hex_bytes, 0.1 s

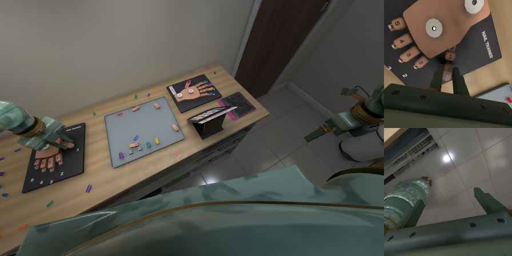R 477 416 206, 0 100 0, 98 0 21, 110. L -530 501 208, 0 100 0, 36 0 93, 20. Base. Camera 548, 0 87 49, 100 0 0

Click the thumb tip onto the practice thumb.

8008008008008008000008027FE821800800800FF9800800800
